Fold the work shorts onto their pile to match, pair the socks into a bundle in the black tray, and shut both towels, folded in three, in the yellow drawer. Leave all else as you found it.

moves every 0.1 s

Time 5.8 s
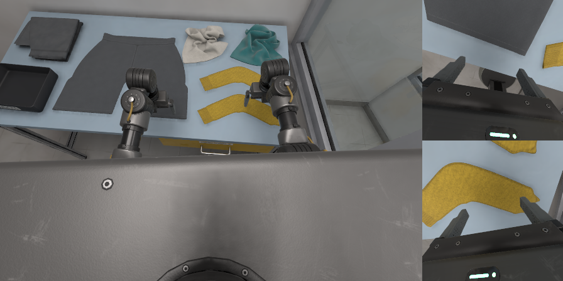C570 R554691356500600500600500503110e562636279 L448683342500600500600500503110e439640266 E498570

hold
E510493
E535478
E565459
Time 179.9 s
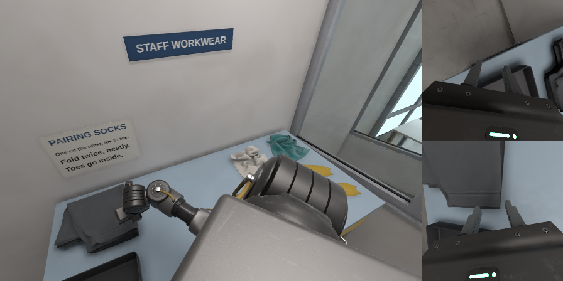C538 R420687357465591524576513564050e508648320 L368687269461590519518487598044e402629190 E438538

B460498560
R500501502 B467498551
R500501502 L499501502 B474499541
R500501502 L499501502 B482499527
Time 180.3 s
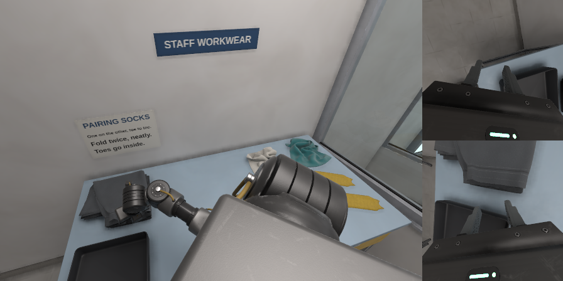C538 R420687357465590524576513564050e508648321 L368687269461590519518487598044e401629192 E438538

L499501503 B490499514
R501501502 L500501503 B497499508
R500502502 B499499513
B497499526
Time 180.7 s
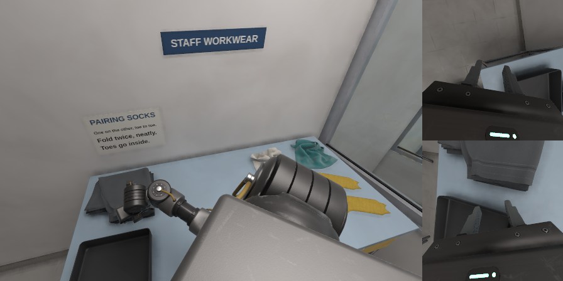C538 R421688357465591523576513564050e509648319 L368688269461590519518487598044e402629190 E438538

L499500498 B494499539
R499497496 L500499496 B492499549
B490499558
B489499566
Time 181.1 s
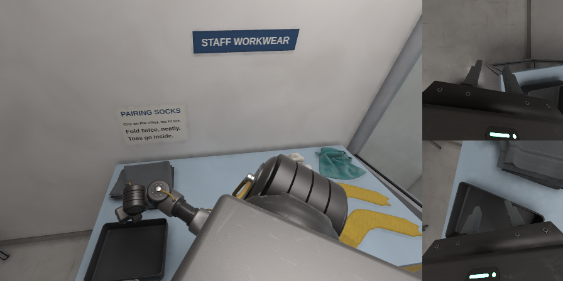C538 R420687357465591524576513564050e510648320 L368688269461590519518487598044e401629193 E438538

L500500500 B488499572
B487499578
R499500499 B486498581
L500499498 B487498581
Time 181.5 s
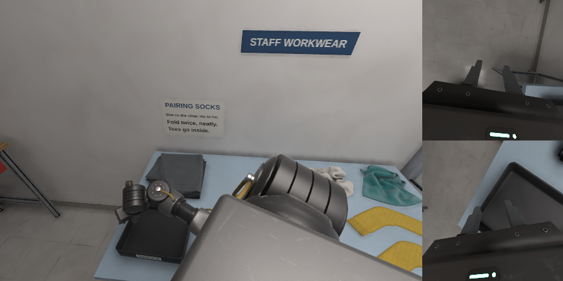C538 R420688357465591524576513564050e511647320 L368688269462590519518487598044e401629193 E438538

B487498579
B488499575
B488499571
R501500502 B489499565
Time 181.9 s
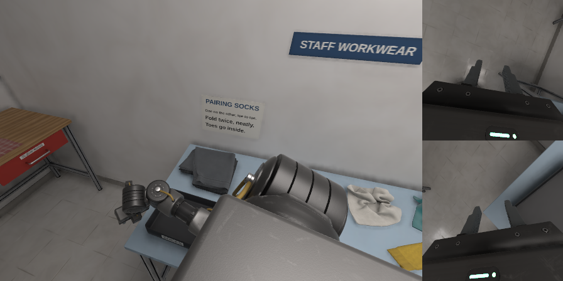C538 R420687357465591524576513564050e508647320 L368688269462590519518487598044e403629190 E438538

R501500501 B491499557
L501500500 B493499546
R501500500 B495499535
B497499522
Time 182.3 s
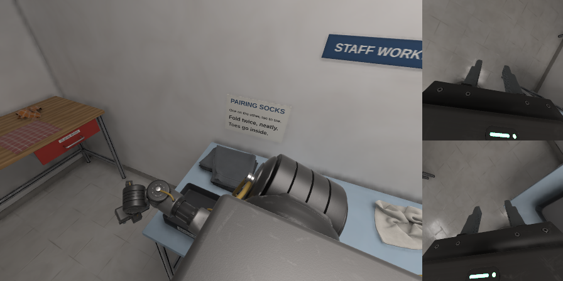C538 R420687357465591524576512564050e509648320 L368688269462590519518487598044e402629191 E438538

R502501502 L500500503 B498499511
B496499503
R501500501 B491499501
L501499499 B483499499
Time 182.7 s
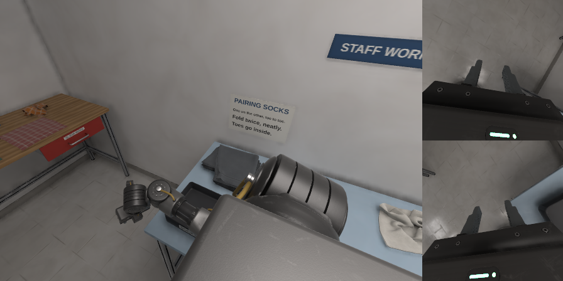C538 R421688357465591523576513564050e509648319 L368688269462590519518487598044e403628190 E438538

B475499497
B468500494
B461500492
B454500492
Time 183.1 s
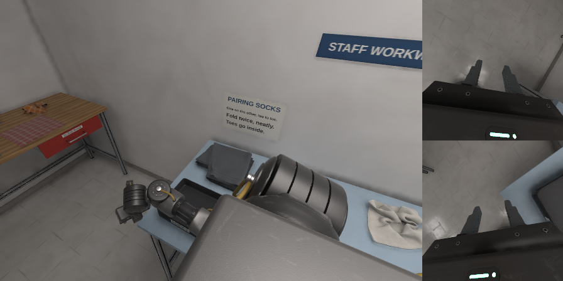C538 R421687357465591524576513564050e507648320 L368688269462590519518487598044e401629191 E438538

B448500493
B443501493
B438501493
B433501494
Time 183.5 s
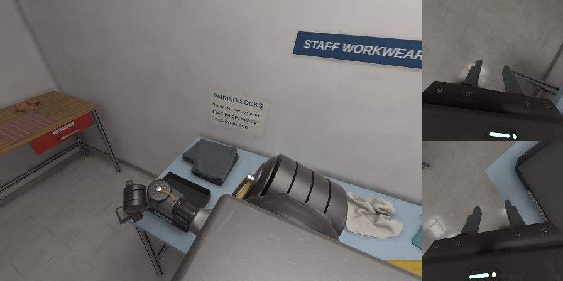C538 R421687357465591524576513564050e506648321 L368688269462590519518487598044e400629192 E438538

B430501496
B427501496
B425501497
B423502498
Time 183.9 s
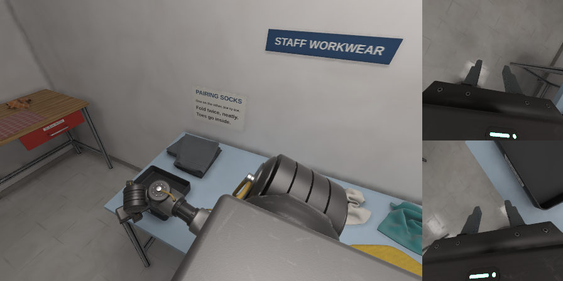C538 R421687357465591524576513564050e505648321 L368688269462590519518487598044e399629192 E438538

B423502498
B423501500
B425501503
B426501502
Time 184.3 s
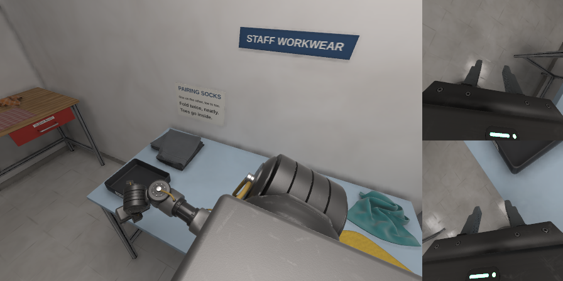C538 R421687357465591524576513564050e505648321 L368688269461590519518487598044e399629192 E438538

B429501501
B432501502
B435501502
B442501502
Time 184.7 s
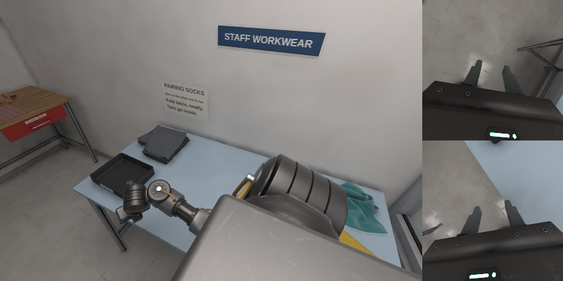C538 R420687357465590524576513564050e508648320 L368687270461590519518487598044e402629190 E438538

B446501502
B452500502
B457500502
B465500501
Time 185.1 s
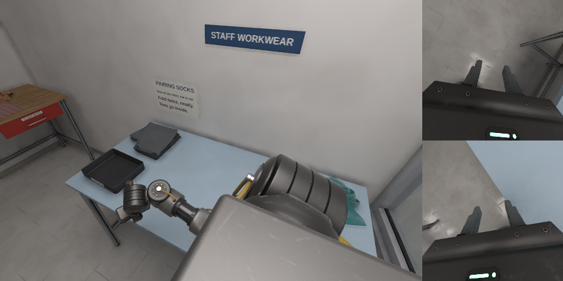C538 R420687357465590524576513564050e506648321 L368687270461590519518487598044e401629191 E438538

B471501500
B479500501
B486500501
hold
